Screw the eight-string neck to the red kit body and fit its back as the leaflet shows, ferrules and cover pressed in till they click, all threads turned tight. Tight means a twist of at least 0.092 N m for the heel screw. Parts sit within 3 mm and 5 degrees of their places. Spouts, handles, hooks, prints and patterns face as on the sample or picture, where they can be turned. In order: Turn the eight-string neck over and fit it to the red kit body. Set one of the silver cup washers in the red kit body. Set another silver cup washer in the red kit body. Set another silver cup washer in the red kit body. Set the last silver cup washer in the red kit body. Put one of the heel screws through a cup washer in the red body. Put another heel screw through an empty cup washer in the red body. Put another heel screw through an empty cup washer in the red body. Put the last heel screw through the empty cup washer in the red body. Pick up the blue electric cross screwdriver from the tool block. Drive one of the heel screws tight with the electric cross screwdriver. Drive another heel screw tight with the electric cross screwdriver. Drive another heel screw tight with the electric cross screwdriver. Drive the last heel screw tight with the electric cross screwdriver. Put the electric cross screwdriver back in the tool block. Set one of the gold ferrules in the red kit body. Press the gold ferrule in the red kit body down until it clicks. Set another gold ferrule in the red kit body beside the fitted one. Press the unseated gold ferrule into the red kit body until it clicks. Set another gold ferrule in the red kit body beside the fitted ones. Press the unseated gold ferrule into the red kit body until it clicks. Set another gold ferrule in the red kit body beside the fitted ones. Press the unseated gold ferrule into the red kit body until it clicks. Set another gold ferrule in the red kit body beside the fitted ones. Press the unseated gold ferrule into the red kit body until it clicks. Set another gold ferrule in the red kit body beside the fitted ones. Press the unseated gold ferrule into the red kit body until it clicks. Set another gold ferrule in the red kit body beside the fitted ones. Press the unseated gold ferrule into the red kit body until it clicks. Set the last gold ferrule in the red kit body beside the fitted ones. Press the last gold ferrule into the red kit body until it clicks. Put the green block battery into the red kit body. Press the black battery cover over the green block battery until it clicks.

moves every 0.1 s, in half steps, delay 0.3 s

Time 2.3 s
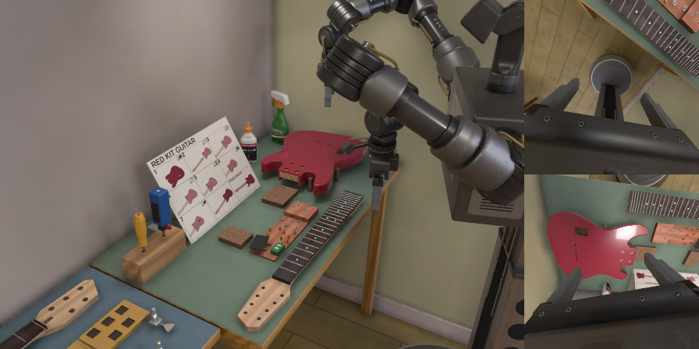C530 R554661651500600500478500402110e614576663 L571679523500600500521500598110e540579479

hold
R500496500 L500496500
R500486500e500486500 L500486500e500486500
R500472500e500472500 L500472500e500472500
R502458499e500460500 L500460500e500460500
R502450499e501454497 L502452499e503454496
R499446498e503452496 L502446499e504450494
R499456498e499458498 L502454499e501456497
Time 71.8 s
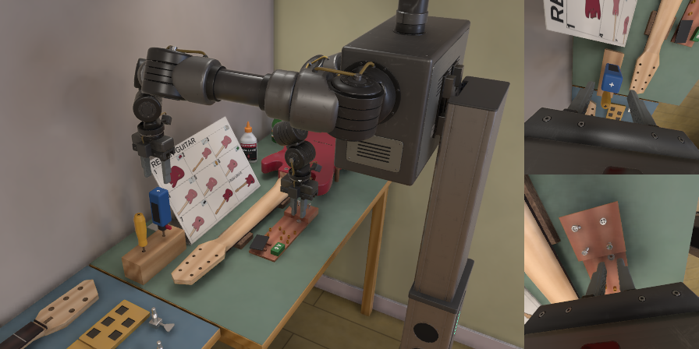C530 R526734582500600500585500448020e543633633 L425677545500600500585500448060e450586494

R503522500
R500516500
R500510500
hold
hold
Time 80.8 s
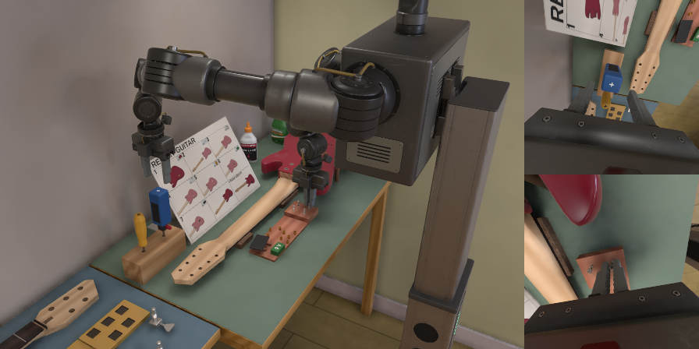C530 R536733597500600500585500448008e556631645 L425677545500600500585500448060e450586494

R497438508
R497430517
R493432535
R489442557
R484458581
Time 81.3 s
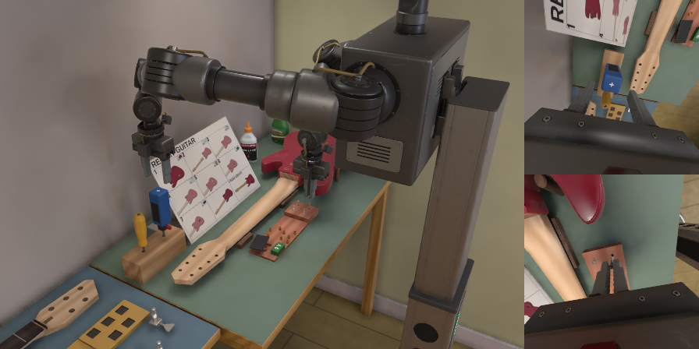C530 R535723597499600500585501448008e554623648 L425677545500600500585500448060e450586494

R480470599
R476484614e555462535
R473494623e547468527
R474498624
R476500614
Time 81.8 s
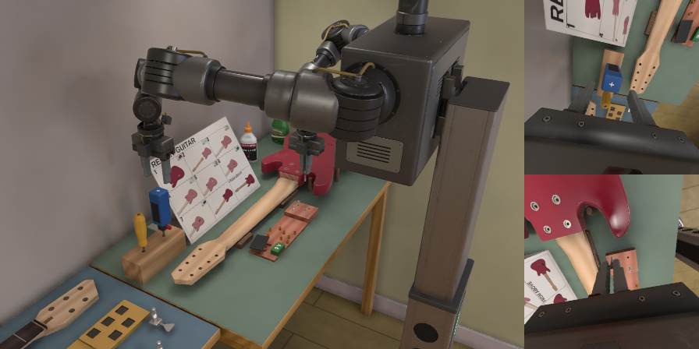C530 R532709614500600500585500448008e563610657 L425677545500600500585500448060e450586494

R479500598
R484500581
R490500555
R491500534
R496498516
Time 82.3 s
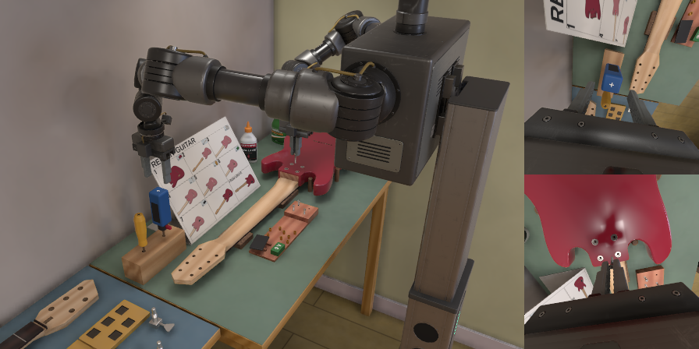C530 R526708644500600499585500448008e573605662 L425677546500600500585500448060e450586494

R499498504
R500500500
hold
hold
hold
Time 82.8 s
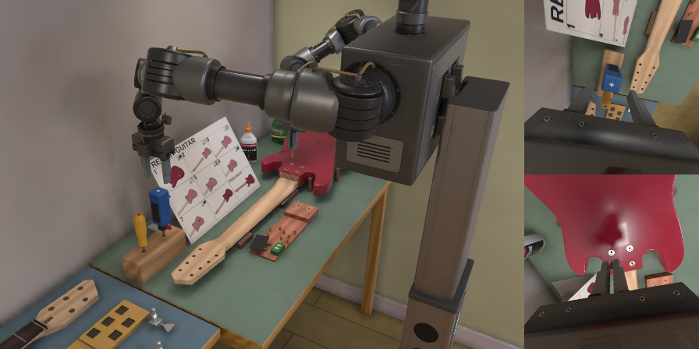C530 R524708653500600500585500448008e573604663 L425677545500600500585500448060e450586494

R500506500
R500512500501500501500
R499522499501500504500
R500526497501500504500
R501526499
R500522500501500501500
R500516500
